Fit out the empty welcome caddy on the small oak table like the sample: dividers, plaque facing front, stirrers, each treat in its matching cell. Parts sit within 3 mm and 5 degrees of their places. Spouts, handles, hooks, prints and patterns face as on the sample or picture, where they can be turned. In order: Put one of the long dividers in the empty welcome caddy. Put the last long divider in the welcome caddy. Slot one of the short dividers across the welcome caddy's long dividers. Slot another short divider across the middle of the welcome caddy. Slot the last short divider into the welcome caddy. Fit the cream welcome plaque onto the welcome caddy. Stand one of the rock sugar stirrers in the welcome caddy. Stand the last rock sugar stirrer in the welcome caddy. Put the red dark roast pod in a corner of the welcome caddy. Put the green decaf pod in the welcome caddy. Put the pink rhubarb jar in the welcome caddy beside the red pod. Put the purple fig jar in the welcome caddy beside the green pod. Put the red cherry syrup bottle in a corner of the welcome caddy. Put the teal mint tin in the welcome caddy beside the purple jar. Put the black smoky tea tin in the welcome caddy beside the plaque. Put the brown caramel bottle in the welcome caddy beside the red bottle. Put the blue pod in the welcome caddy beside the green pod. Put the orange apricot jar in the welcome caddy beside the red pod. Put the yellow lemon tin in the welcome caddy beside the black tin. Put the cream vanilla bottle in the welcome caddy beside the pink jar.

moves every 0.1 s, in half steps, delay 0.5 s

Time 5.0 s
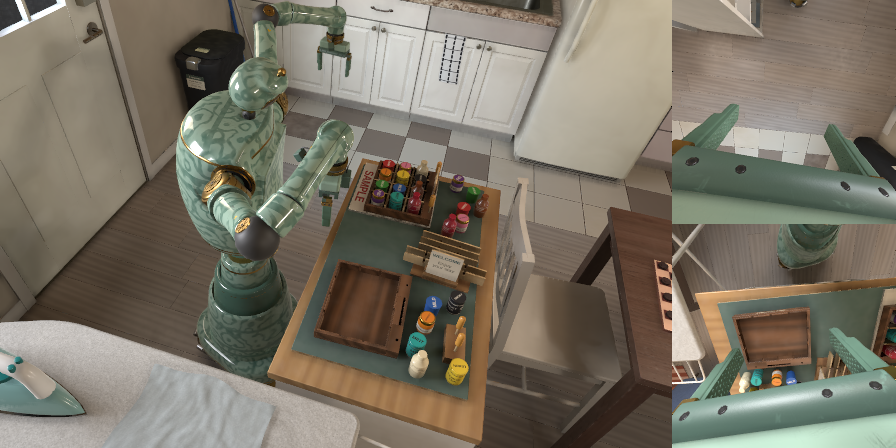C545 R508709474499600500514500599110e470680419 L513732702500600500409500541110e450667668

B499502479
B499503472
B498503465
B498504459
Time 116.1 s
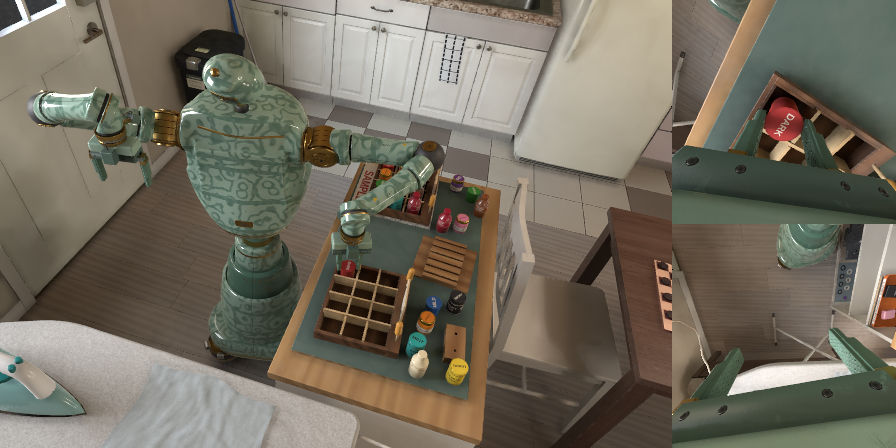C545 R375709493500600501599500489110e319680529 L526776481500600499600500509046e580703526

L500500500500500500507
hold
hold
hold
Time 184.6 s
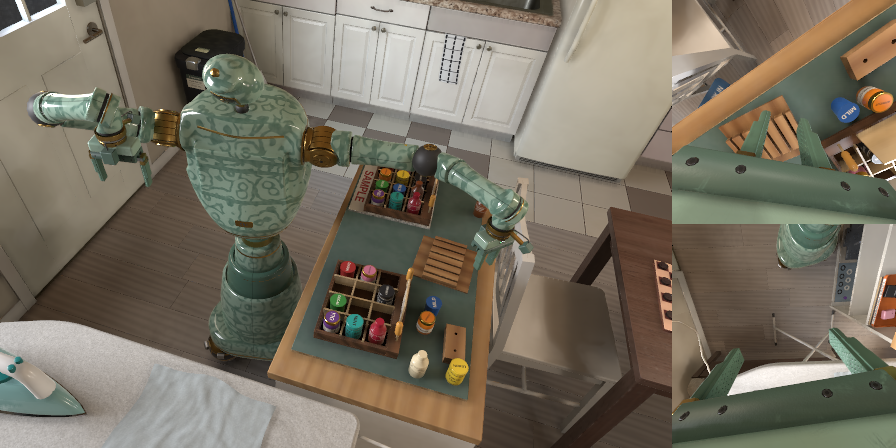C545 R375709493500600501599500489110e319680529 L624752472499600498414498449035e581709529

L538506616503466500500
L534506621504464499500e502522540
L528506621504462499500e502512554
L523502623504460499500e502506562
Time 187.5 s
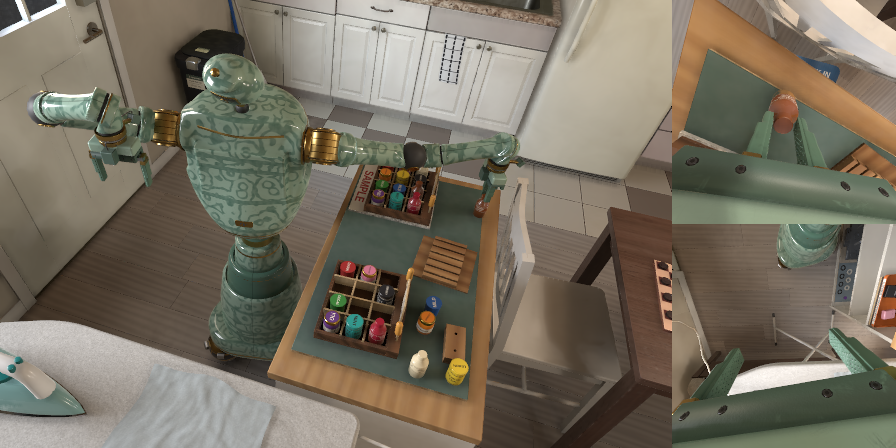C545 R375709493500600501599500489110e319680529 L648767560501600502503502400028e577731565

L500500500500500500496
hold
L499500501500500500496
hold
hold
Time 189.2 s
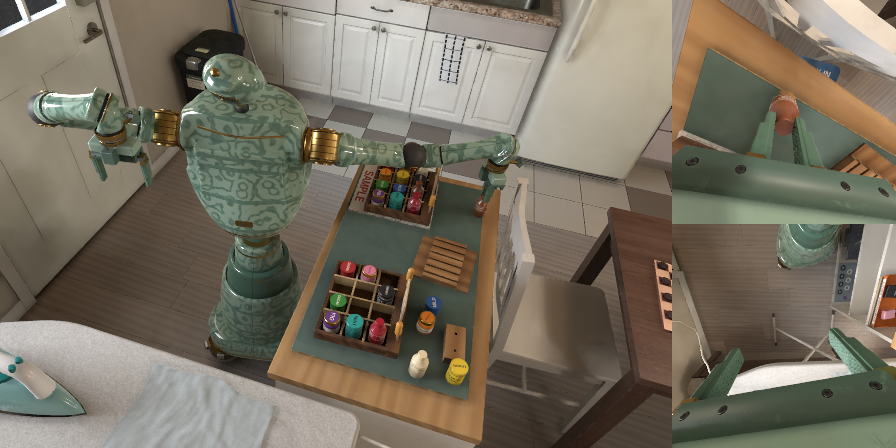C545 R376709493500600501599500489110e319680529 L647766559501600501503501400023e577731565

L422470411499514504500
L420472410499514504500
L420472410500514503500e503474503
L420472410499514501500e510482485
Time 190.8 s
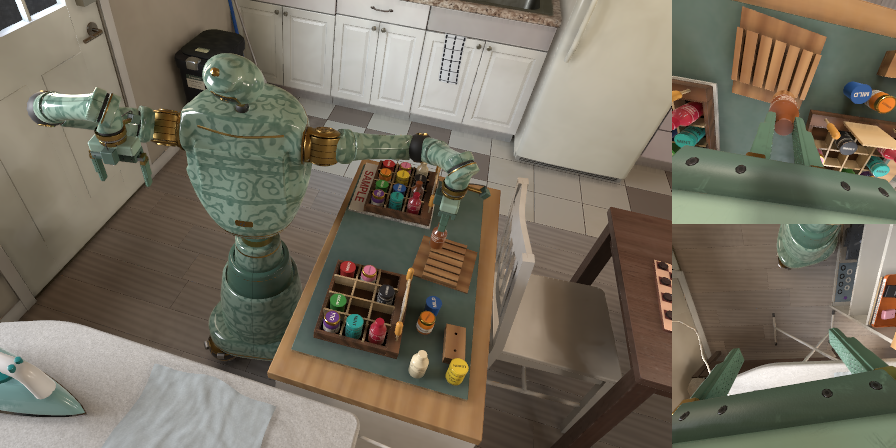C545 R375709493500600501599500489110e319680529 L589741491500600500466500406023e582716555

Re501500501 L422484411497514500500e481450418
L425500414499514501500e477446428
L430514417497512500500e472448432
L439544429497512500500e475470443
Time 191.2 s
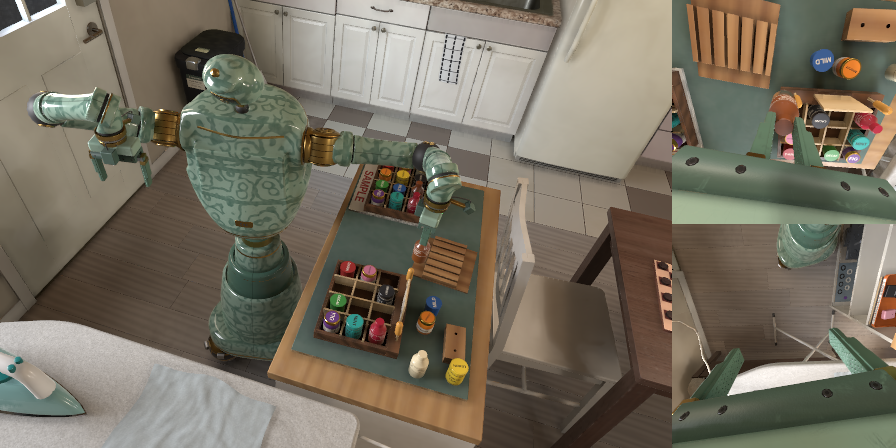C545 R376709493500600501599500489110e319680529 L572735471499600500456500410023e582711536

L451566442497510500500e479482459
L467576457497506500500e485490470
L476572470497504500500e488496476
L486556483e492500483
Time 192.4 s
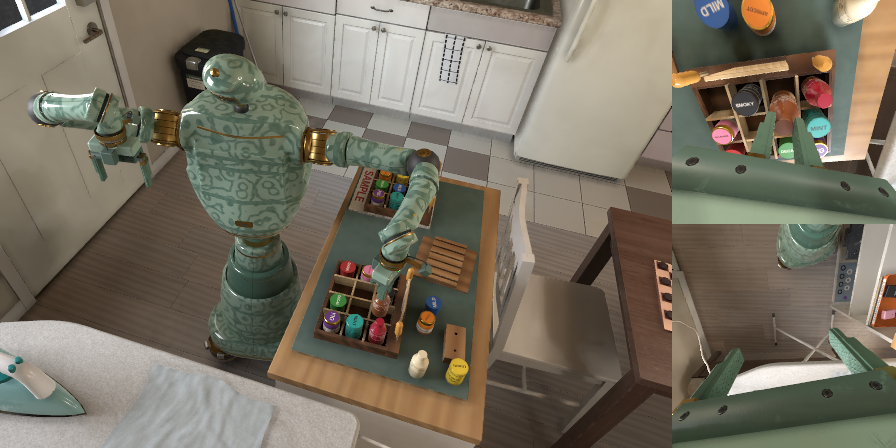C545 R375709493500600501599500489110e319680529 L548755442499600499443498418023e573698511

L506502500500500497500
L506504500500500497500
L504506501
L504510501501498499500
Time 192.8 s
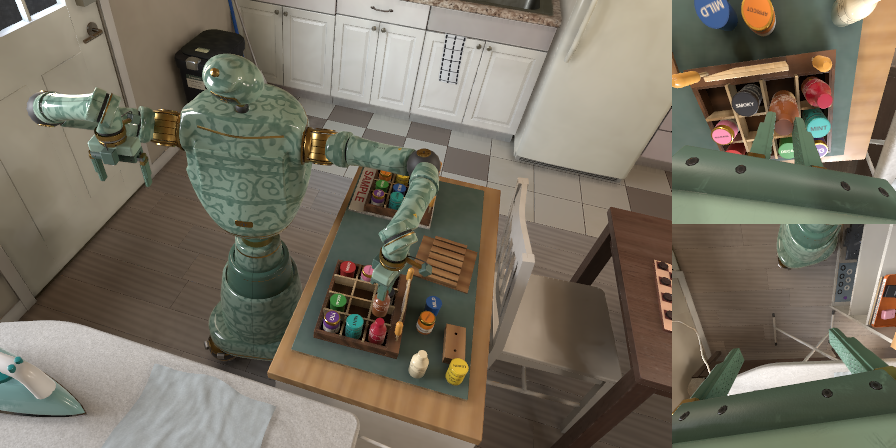C545 R375709493500600501599500489110e319680529 L548755442499600499443499418023e573698510

L504522501e497494497
L501534501e497494497
L500538500e499498499
L500536500e497500494
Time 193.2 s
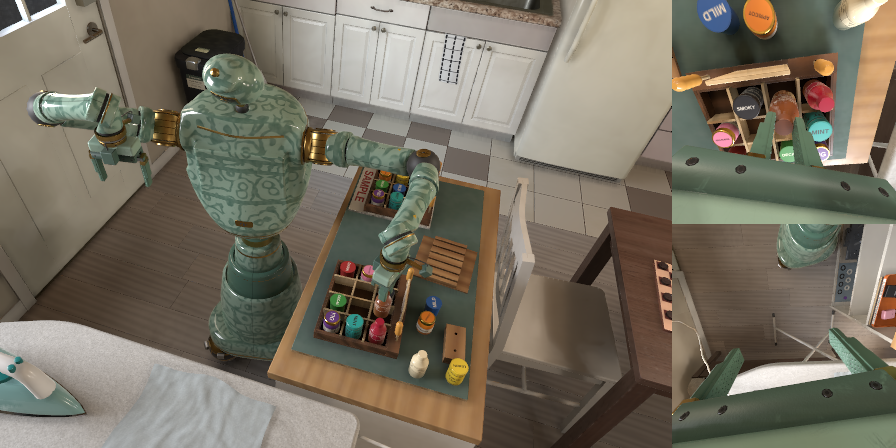C545 R375709493500600501599500489110e319680529 L549756442501600500443500418023e573698510

L500524500
L499512501
L500504503
hold
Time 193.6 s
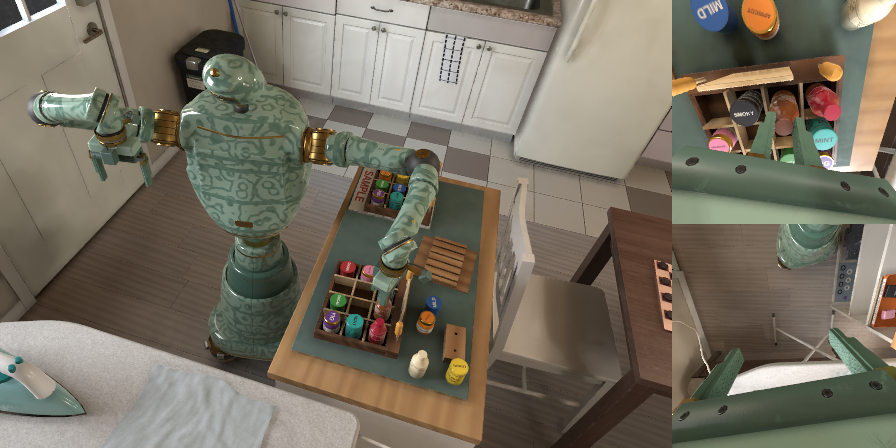C545 R375709493500600501599500489110e319680529 L549763442501600500443501418023e572698509

hold
L500500500501500499511
hold
hold
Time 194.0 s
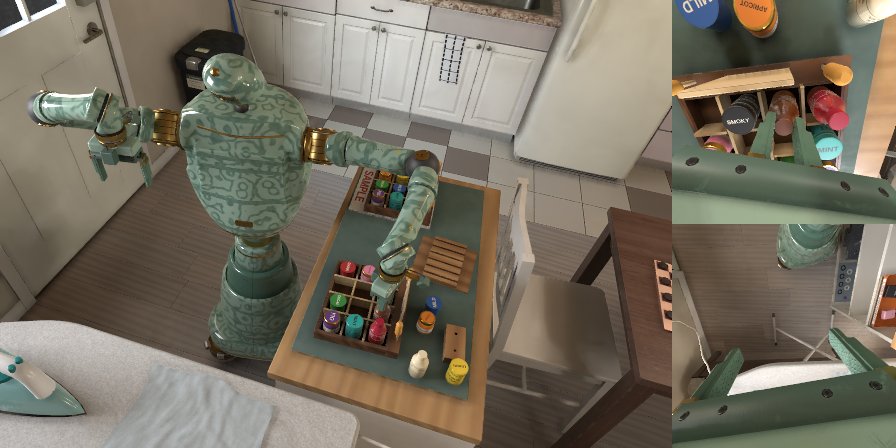C545 R375709493500600501599500489110e319680529 L549767442501600500443501418023e572698509

hold
hold
L499490501
L500478503
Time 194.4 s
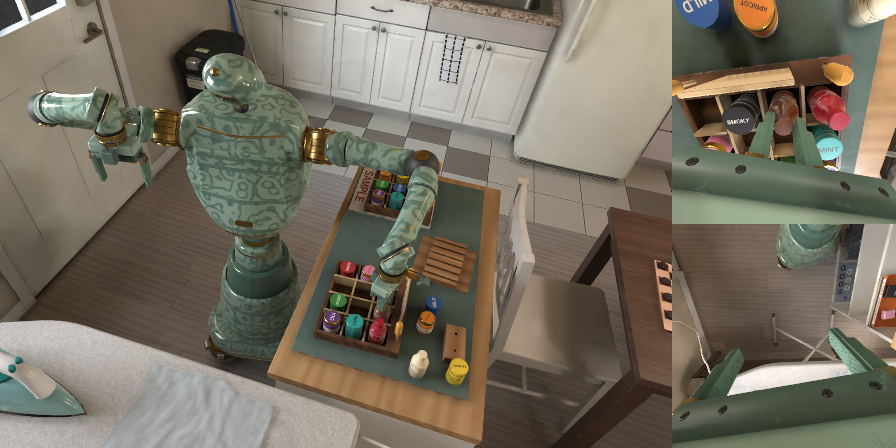C545 R375709493500600501599500489110e319680529 L549767442501600501443501418034e572698508

L506458503500502500500
L516444504499506501525
L532440510499512501500
L554446518500518500500
L578464522501524501500
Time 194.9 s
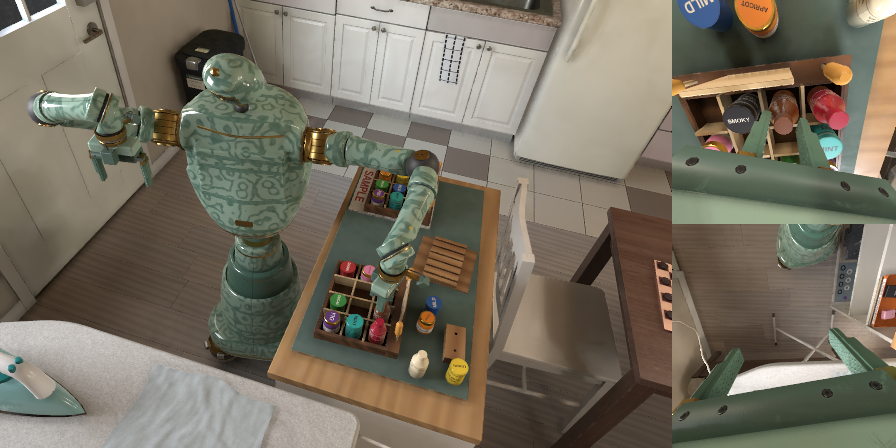C545 R375709493500600501599500489110e319680529 L549765442502600501443502418034e572697509

L594484525501530501500
L596506526500532503500
L590528524499530501500
L576552521500524500500
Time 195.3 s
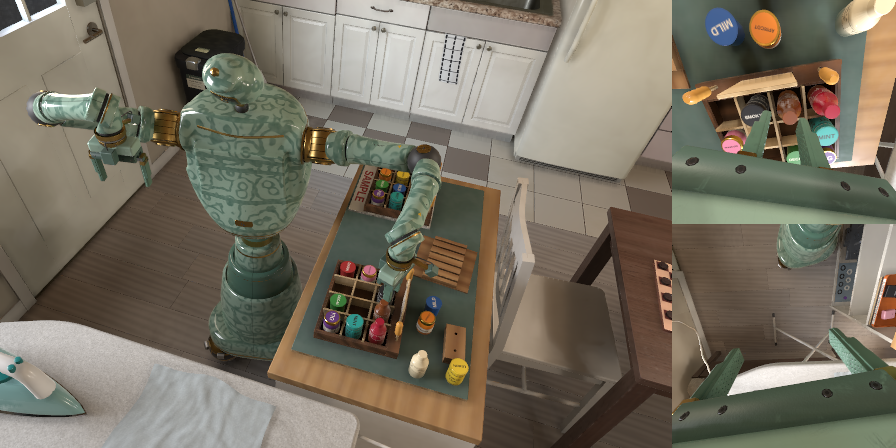C545 R375709493500600501599500489110e319680529 L556753444501600500437500423048e574696514

L561570516501520499500
L541572510500514500500
L527564507499508499500
L513544504499504499500
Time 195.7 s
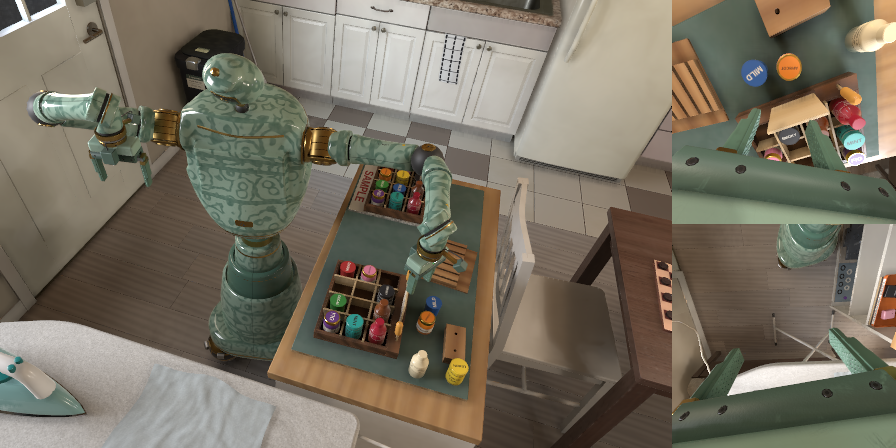C545 R375709493500600501599500489110e319680529 L575754449498600500421499439059e578702521

L504524501
L500510500
hold
hold
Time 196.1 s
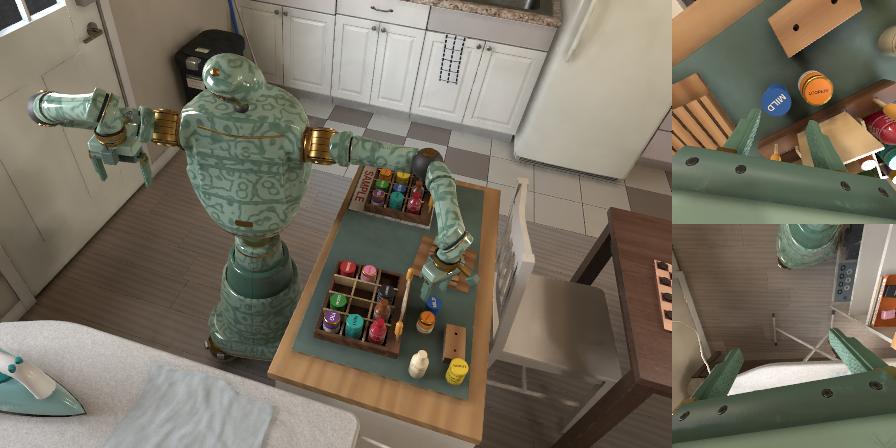C545 R375709493500600501599500489110e319680529 L585768452498600501415499448059e579707523

hold
hold
hold
L500498500
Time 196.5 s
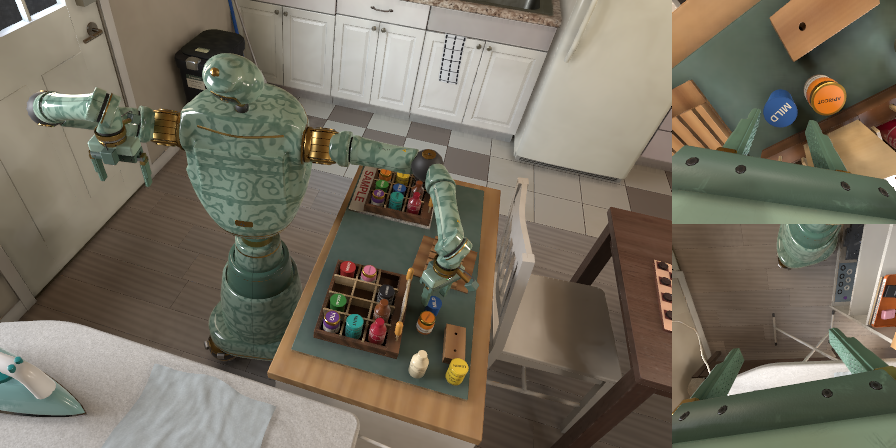C545 R375709493500600501599500489110e319680529 L586772452499600500414499448059e579707523

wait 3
L503504500
L506510500501500499497
L507518501500498497500
L507526501500498497500
L504524501500500497497
L501518501
L500510503500500500497
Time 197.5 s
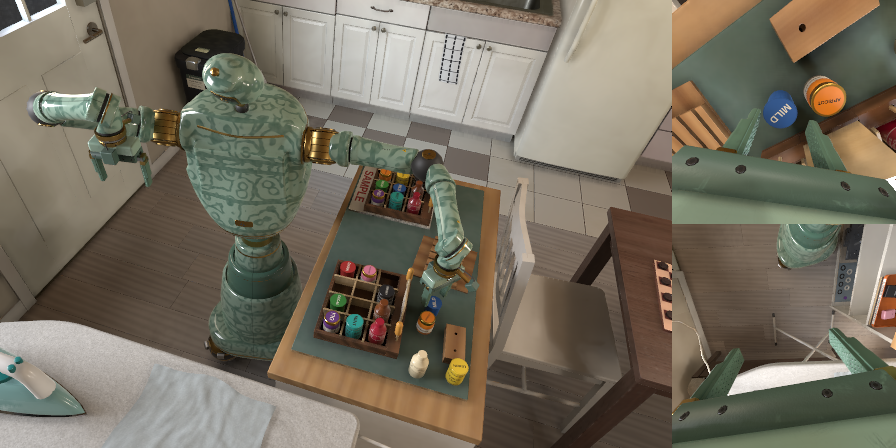C545 R375709493500600501599500489110e319680529 L586773452499600501415499448059e579707523

hold
hold
L500498500500500500497
hold
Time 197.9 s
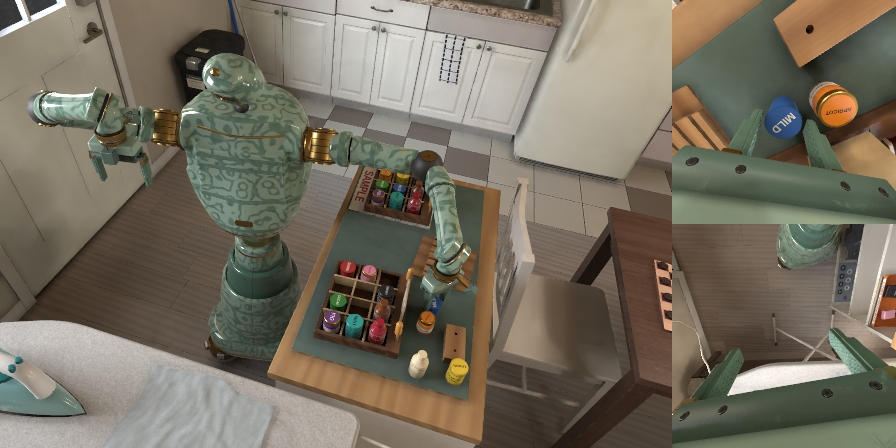C545 R375709493500600501599500489110e319680529 L587778452501600501415501448053e579707522

L500500500500500500497
hold
hold
hold
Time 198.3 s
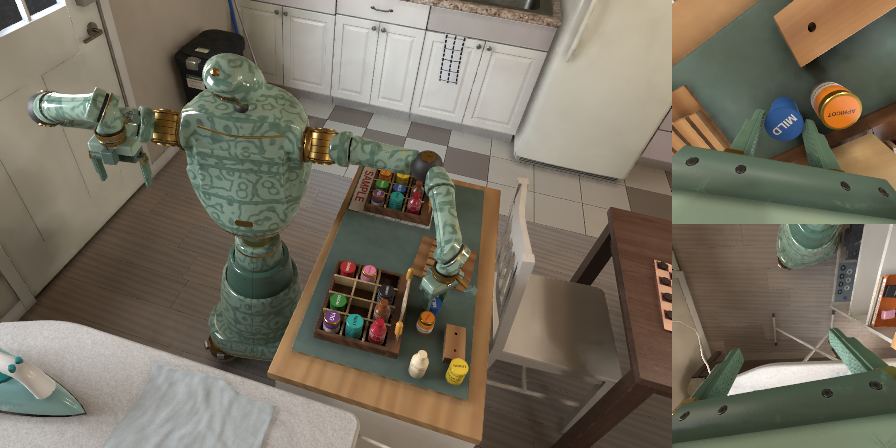C545 R375709493500600501599500489110e319680529 L587778452500600501415501448047e579707522

L501488501
L499474501500498500500
L493450501500490500500
L486428500500480500500
L473412498499464501500
L463404497499446501500
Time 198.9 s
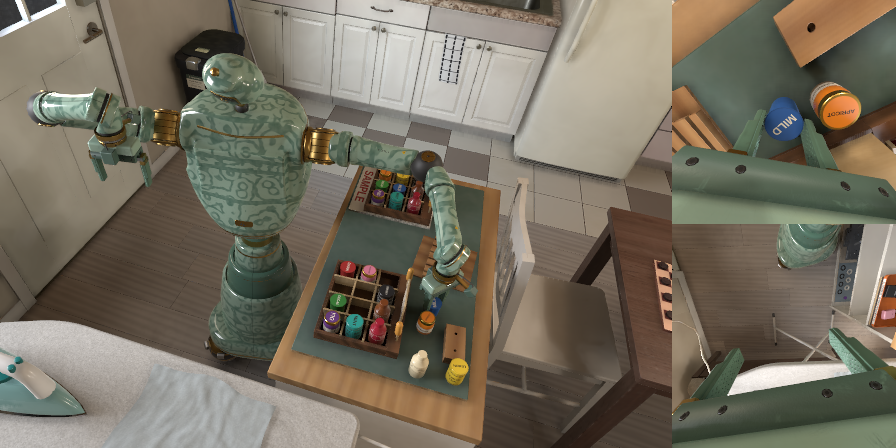C545 R375709493500600501599500489110e319680529 L587778452500600501415501448045e579707522

L455408497500432500500
L448416495500422500500
L445436495499418501500
L445454495499418501500e493476490
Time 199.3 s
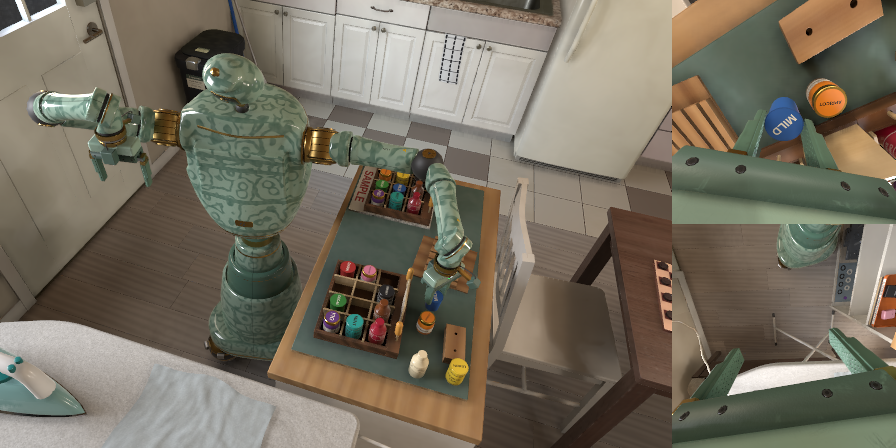C545 R375709493500600501599500489110e319680529 L585766452500600501421501439045e579706524

L445476495500418500500e493482490
L445490495500418500500
L445496495499416501500
L446498497499418501500
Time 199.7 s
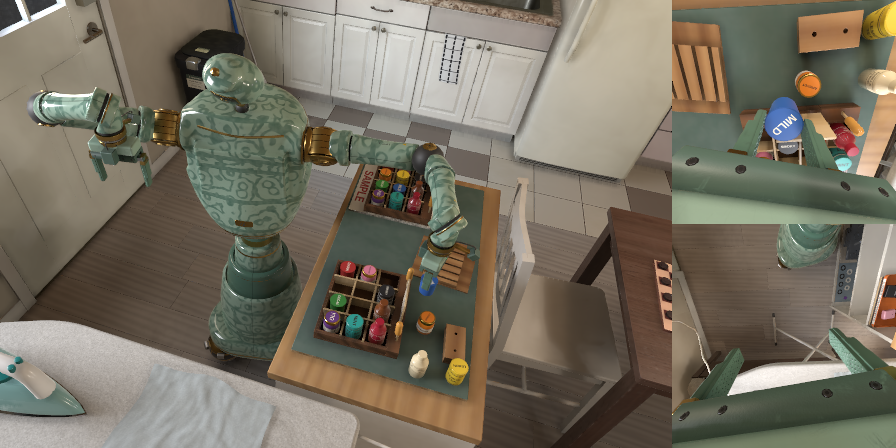C545 R375709493500600501599500489110e319680529 L576747451501600499461499408045e578700523

L446502497499418501500
L445504495499418501500
L445510495499418501500
L446514497499418501500e483474480
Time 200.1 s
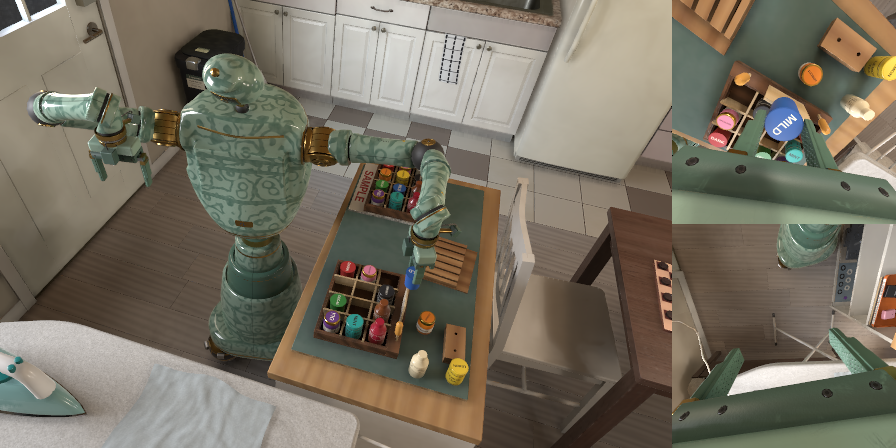C545 R375709493500600501599500489110e319680529 L564743449502600498521498402045e577696521

L446516497497418503500
L446522494497418503500
L448536495499420501500
L452550497499426501500
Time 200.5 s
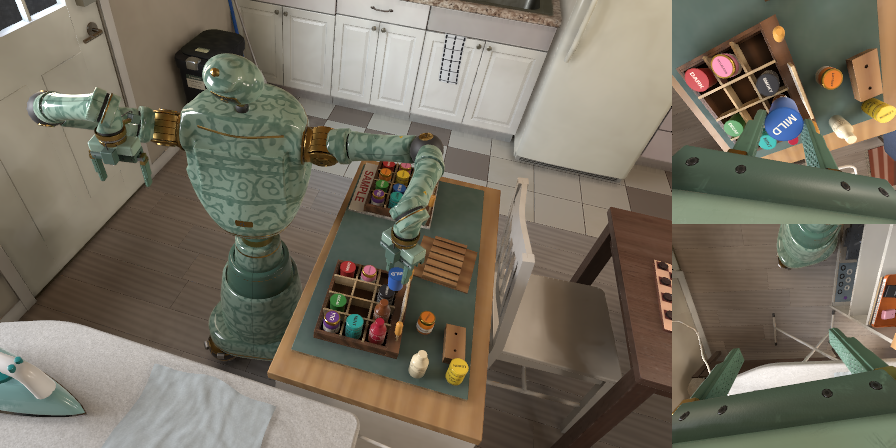C545 R375709493500600501599500489110e319680529 L552744448503600498573497432045e573688517

L460562497500438503500
L470566498500454503500e485508470
L482552498499472501500
L492532500499486501500
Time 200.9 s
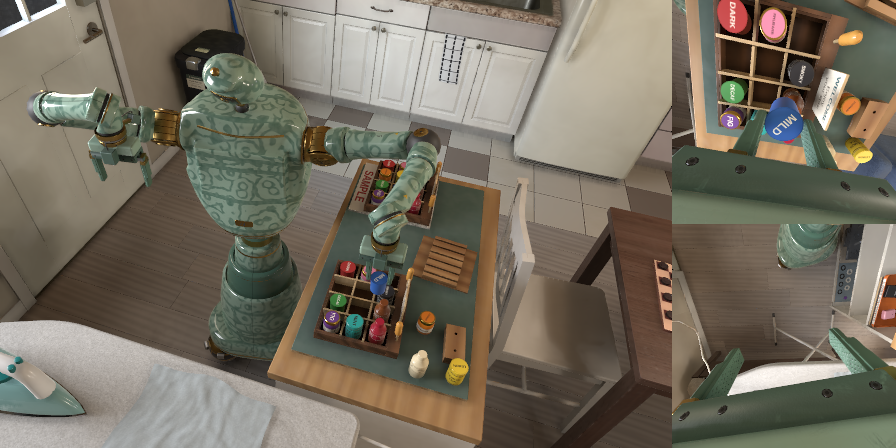C545 R375709493500600501599500489110e319680529 L541748447504600499599496486045e568682512

L497514500
hold
hold
hold
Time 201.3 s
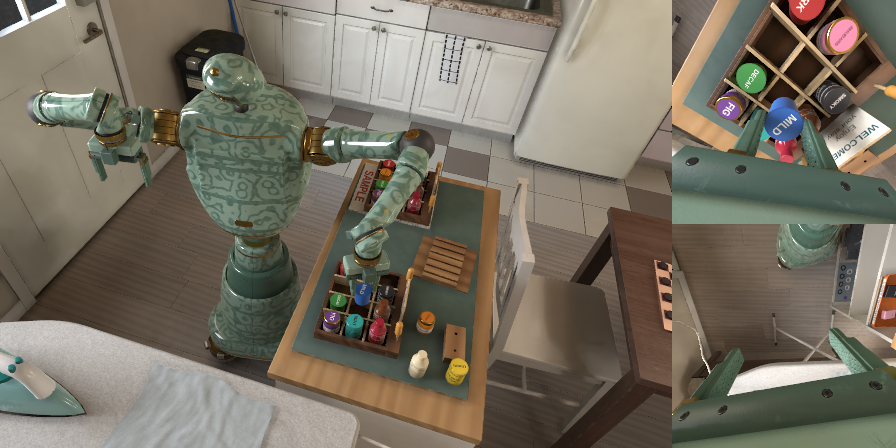C545 R375709493500600501599500489110e319680529 L533762446503600501596497527045e564681505

L501500501
L504502501
L506502500500498503500
L506504500
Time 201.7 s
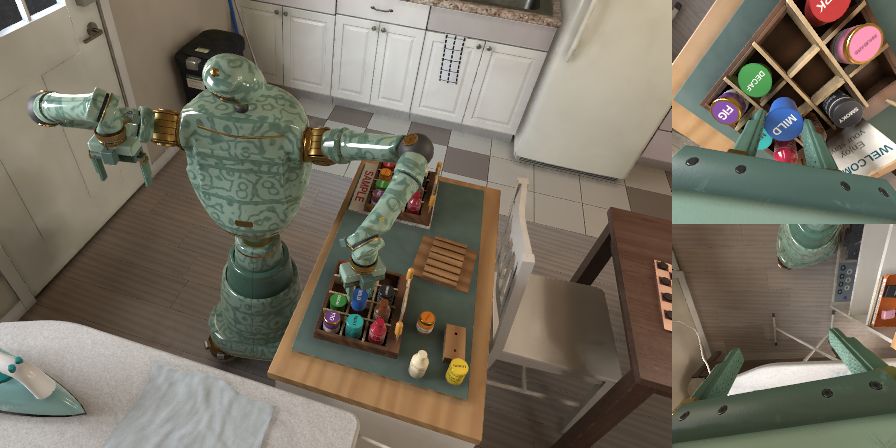C545 R375709493500600501599500489110e319680529 L532764446503600500595497530045e564682505

L504506501
L504510501
L503522500500500503500
L501536501
L501542501500500500500
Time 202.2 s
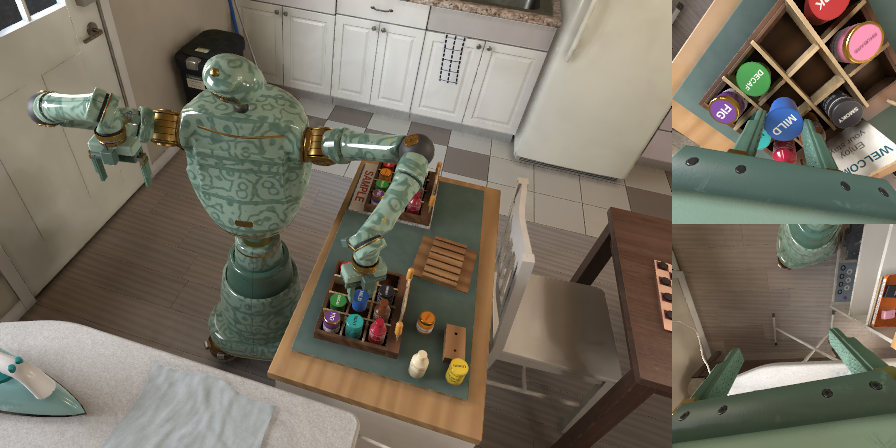C545 R375709493500600501599500489110e319680529 L533765446501600500595499531045e565683505

L500538500
L500526500
L500514500
L499506501
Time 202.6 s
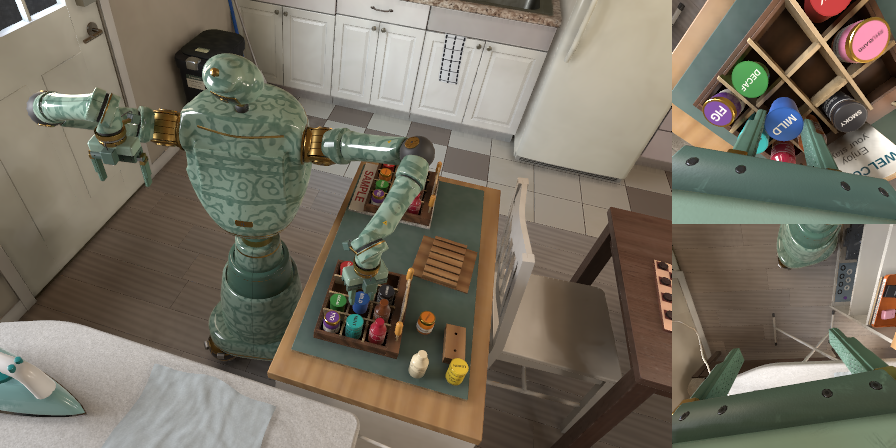C545 R375709493500600501599500489110e319680529 L534770446500600500595500531045e565685504

hold
hold
hold
L501500501500500500507
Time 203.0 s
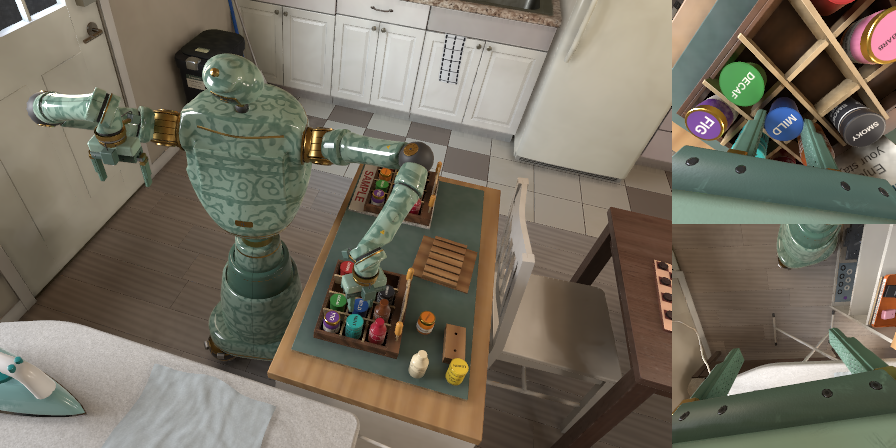C545 R375709493500600501599500489110e319680529 L534776446501600500595499531045e564687502

hold
hold
hold
L500492500
L500482500
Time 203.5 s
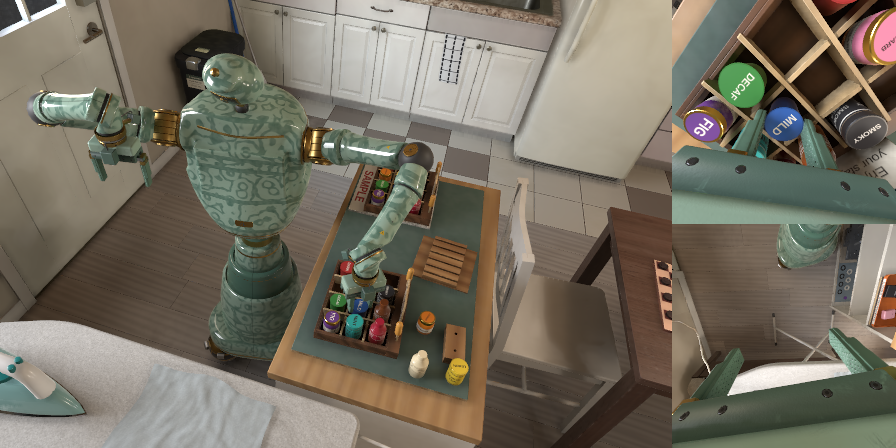C545 R375709493500600501599500489110e319680529 L534776446501600500595499531052e564687502

L499466501
L500446503e507486518
L508430500
L520424497
L541428493500500500505
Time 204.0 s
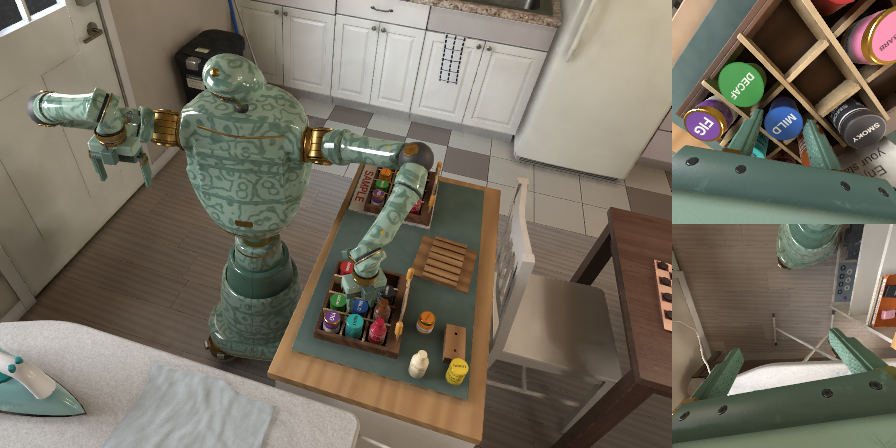C545 R375709493500600501599500489110e319680529 L534775446501600500595499531052e565686503

L568440487
L592456483501500499500
L606472480
L612486477500500497500e511522503
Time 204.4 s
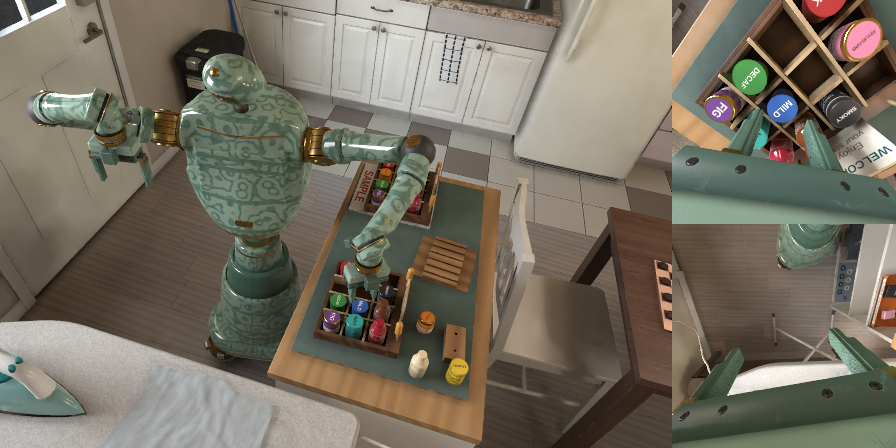C545 R375709493500600501599500489110e319680529 L536761446501600500595499531052e566683507

L611502479e509526494
L599524481e504528487
L581548485500500497500
L558566488500500494500
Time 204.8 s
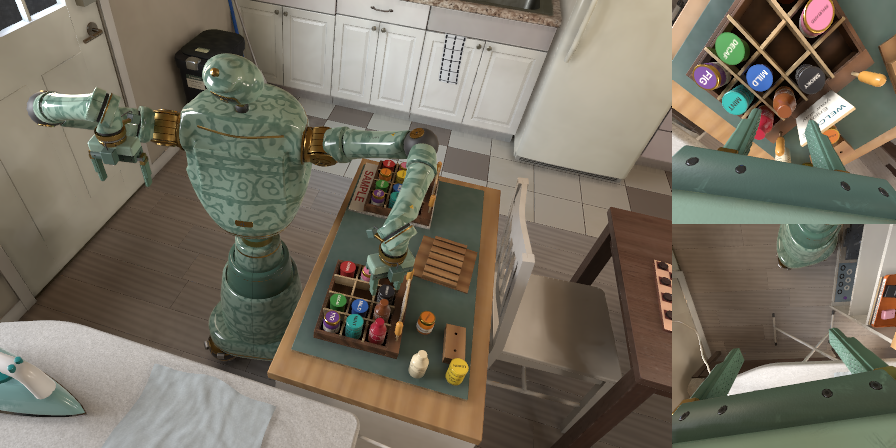C545 R375709493500600501599500489110e319680529 L554751442501600500595499531057e569683512

L534574492
L516564496
L507544499
L501522499
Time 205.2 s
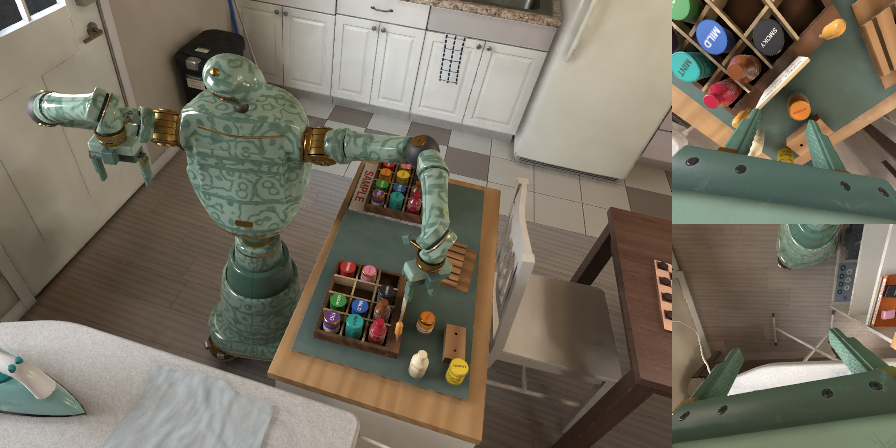C545 R375709493500600501599500489110e319680529 L574756439501600501595499531057e570689510

L500508500
hold
hold
hold
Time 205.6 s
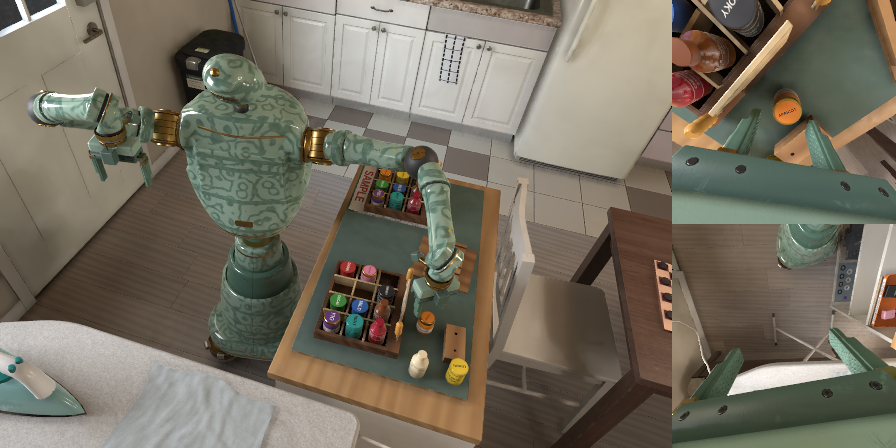C545 R375709493500600501599500489110e319680529 L579768438503600501595497531057e570694507

L500504503500500503500
L501508501
L504514501500498503500
L506520503500498503496
L506526503
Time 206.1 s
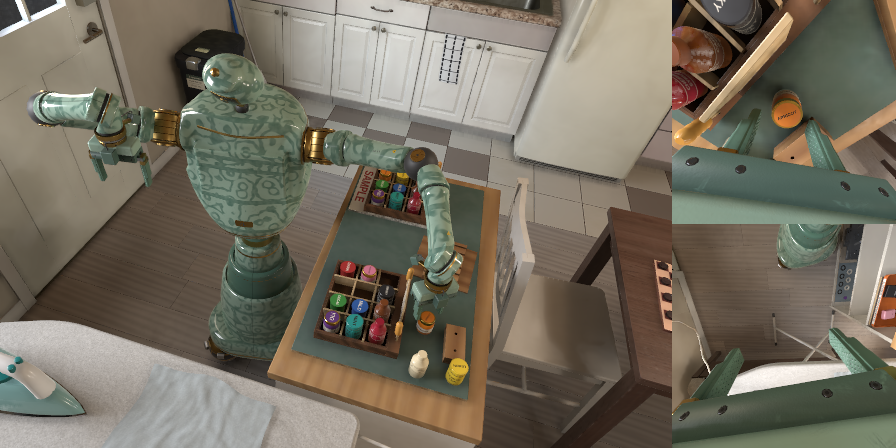C545 R375709493500600501599500489110e319680529 L579770438503600501595497531057e570694506

L501530501500500503496
L500524500
L500516500
hold
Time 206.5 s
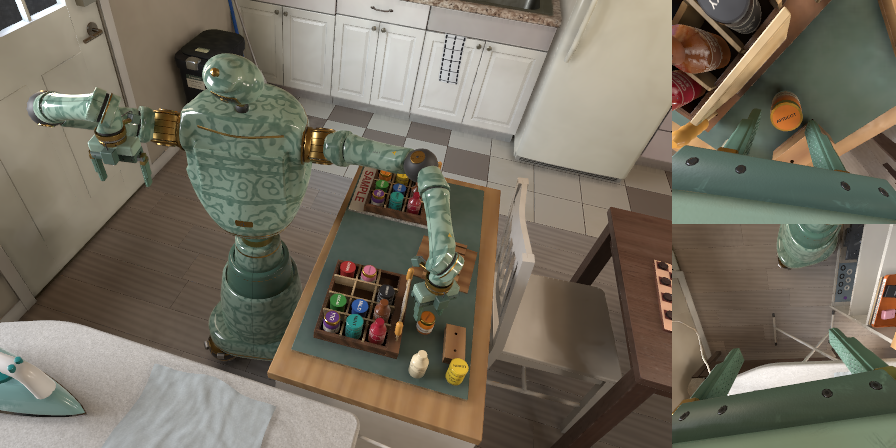C545 R375709493500600501599500489110e319680529 L580773438501600501595499532054e570696506

hold
L500498503500500500496
hold
L500500500500500500496
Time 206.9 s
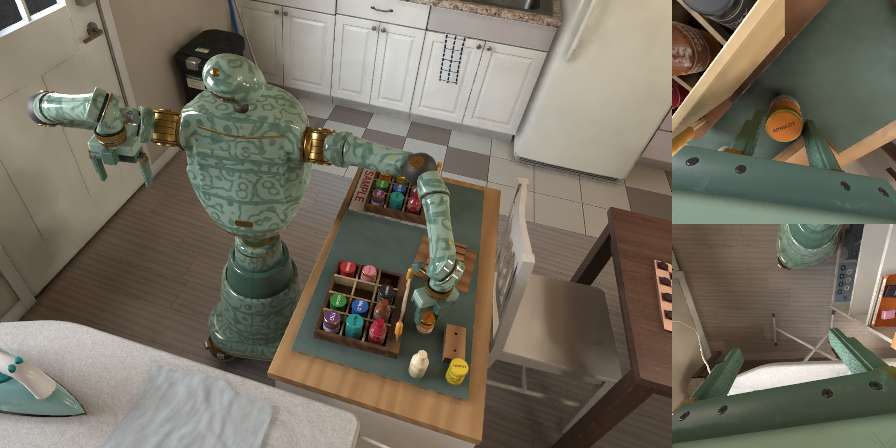C545 R375709493500600501599500489110e319680529 L580778438500600501595500532050e569698505

L500500500
L500500500500500500496
hold
hold
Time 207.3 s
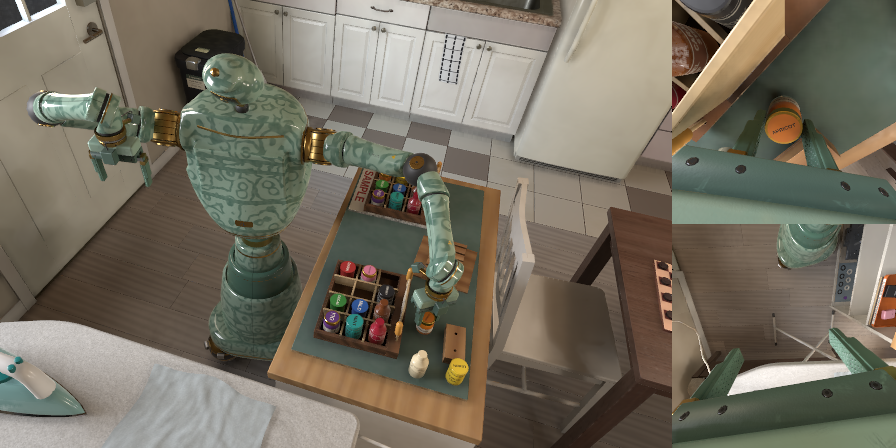C545 R375709493500600501599500489110e319680529 L580778438500600501595500532046e570698505

L500488500
L499472501500502500500
L493446504500510500500
L486422508499518499500
L477400514499530499500
L470392518500540500500
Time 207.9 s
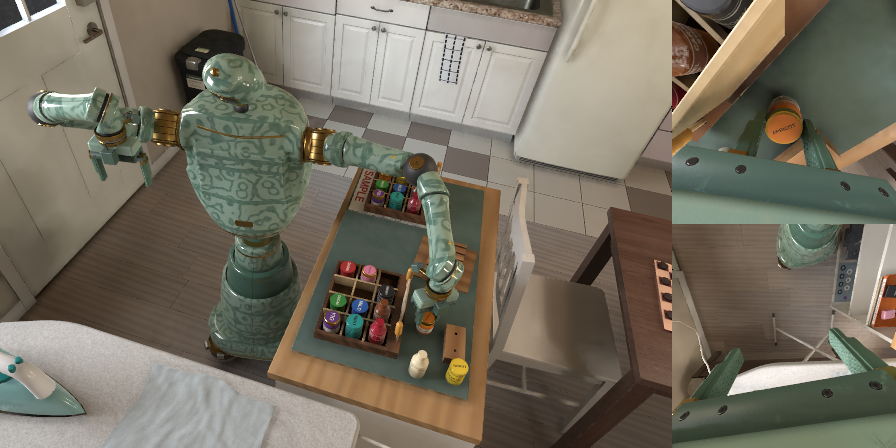C545 R375709493500600501599500489110e319680529 L580778438500600501595500532044e569697505

L463400519500550500500e510482530
L456416521500558500500
L450444524500568500500
L445468526500576500500
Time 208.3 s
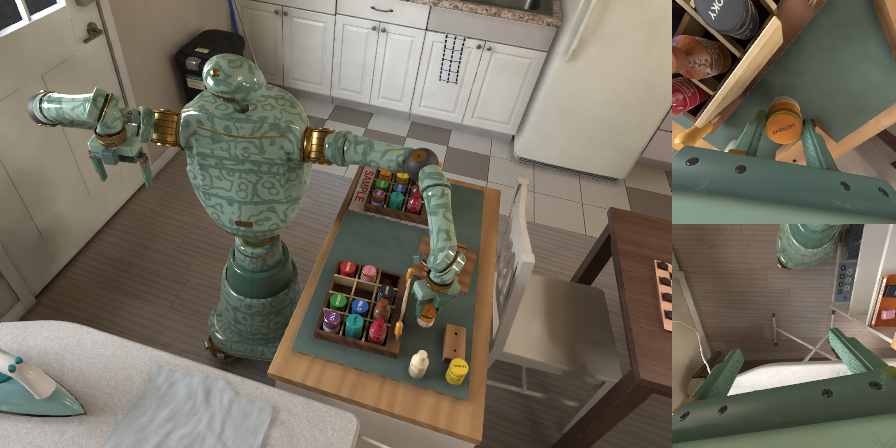C545 R375709493500600501599500489110e319680529 L578765439500600500597500523044e571692510

L440488530500580500500
L440498530500582500500
L439506529500584500500
L437514530500584500500
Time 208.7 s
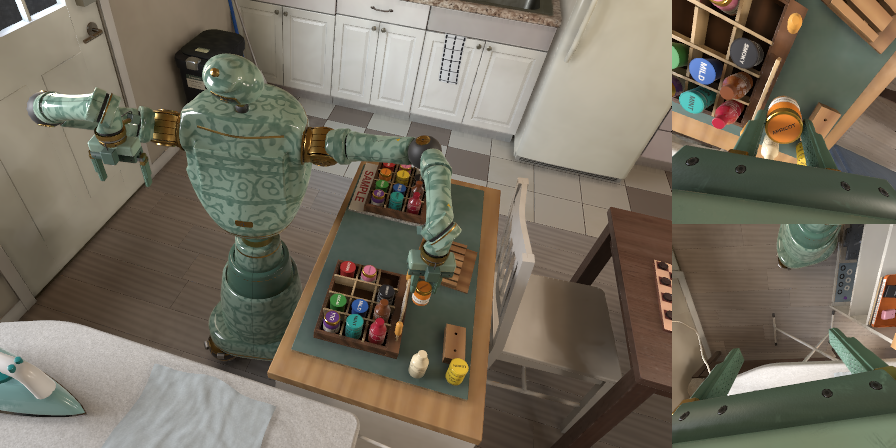C545 R375709493500600501599500489110e319680529 L570746443500600499599499484044e573689516

L437522530499582499500e510528507
L439528529497582500500
L442530529500582500500
L439530529500582500500
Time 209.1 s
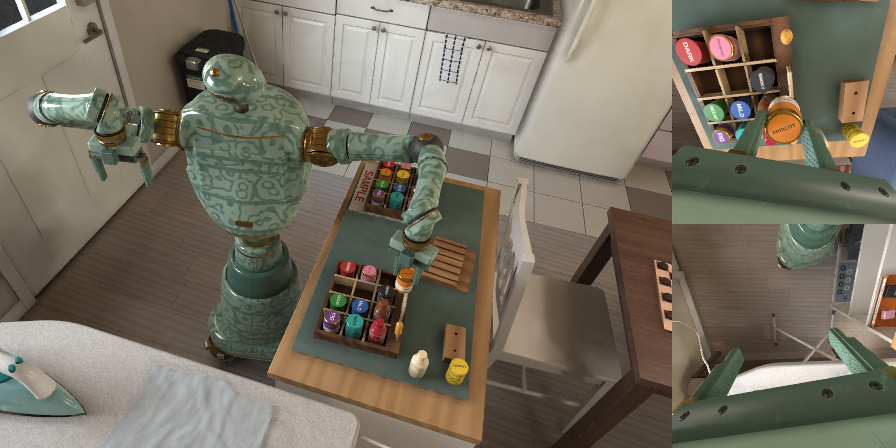C545 R375709493500600501599500489110e319680529 L558744448500600498573499432044e575692520

L439530529500582500500
L439530529500582500500
L439530529500582500500
L443530528500576500500e495504483
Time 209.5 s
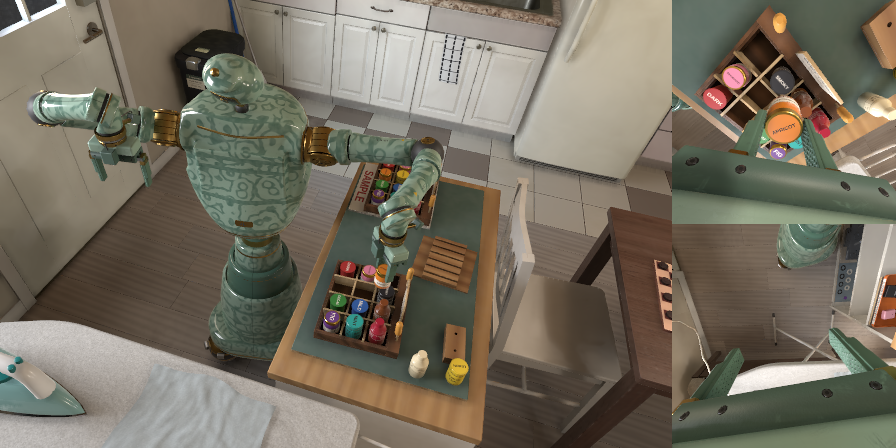C545 R375709493500600501599500489110e319680529 L544749455500600498520498402044e577697520

L452532525500566500500
L463532519500552500500
L477526511500532500500
L489518506500514503500
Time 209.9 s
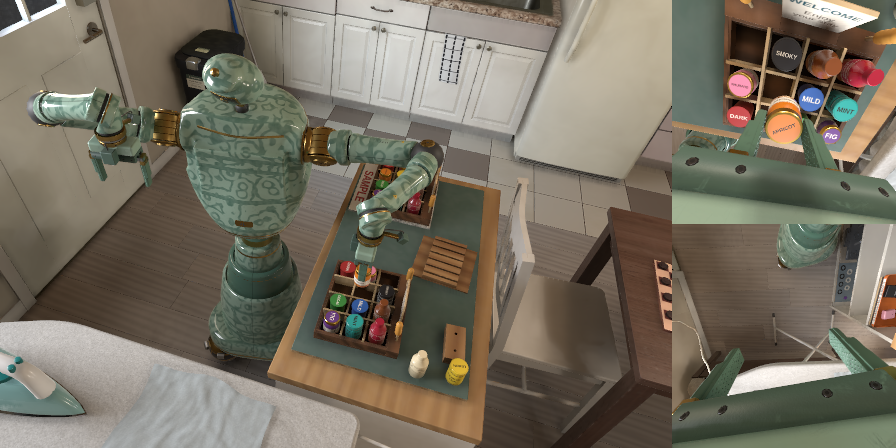C545 R375709493500600501599500489110e319680529 L531755461499600498460498408044e576697518

L496510504
L499502501500502500500
hold
hold
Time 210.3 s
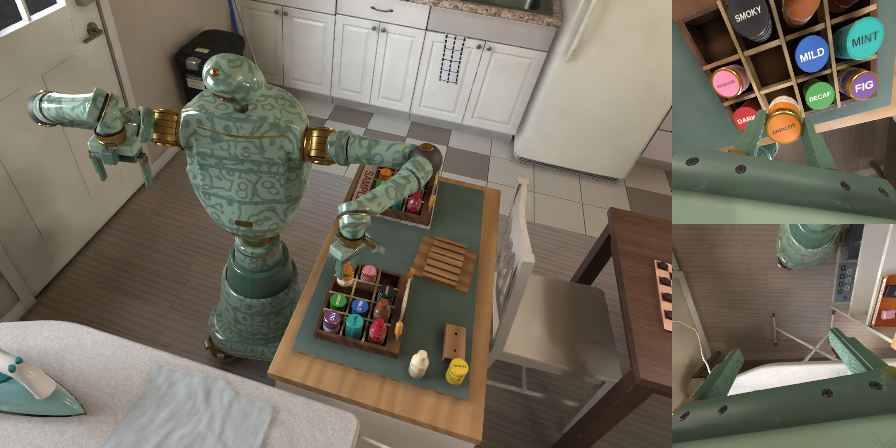C545 R375709493500600501599500489110e319680529 L522762465499600499424499435044e574697514

L503500500500498500500
L506500500
L507502501500498497500
L507502501
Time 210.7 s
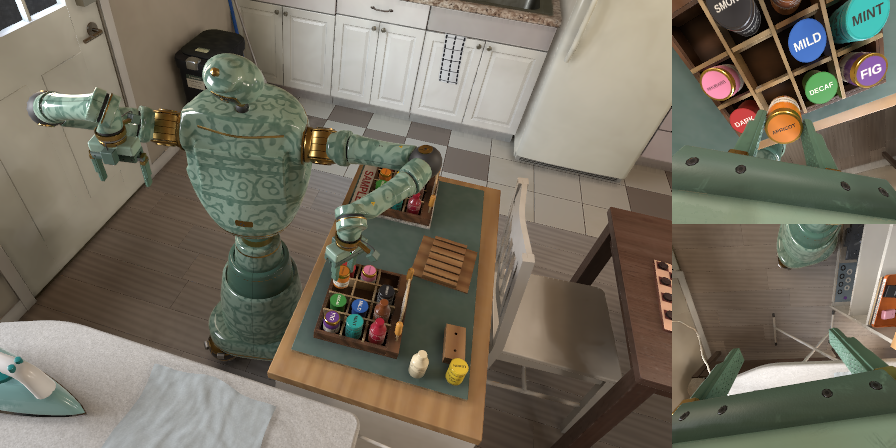C545 R376709493500600501599500489110e319680529 L521764466498600500421498438044e574697514

L504506501500498497500
L504510501
L503522500
L503534500
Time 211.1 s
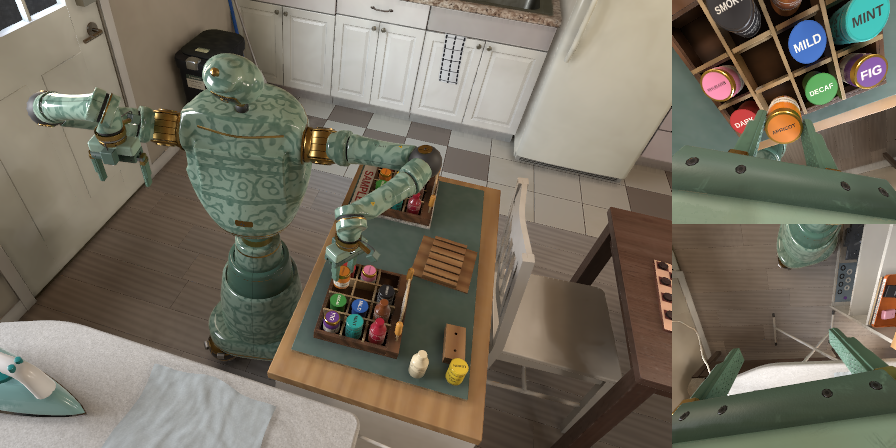C545 R375709493500600501599500489110e319680529 L521765465498600500422498438044e575698514

L500540500
L499536501
L499524501500500500500
L500514500
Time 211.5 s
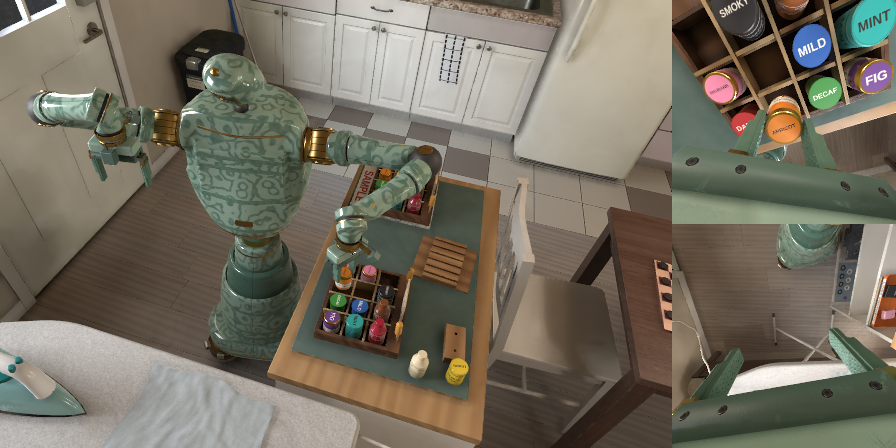C545 R375709493500600501599500489110e319680529 L522767466500600500423500437044e574698514

hold
hold
hold
L499500501500500500510
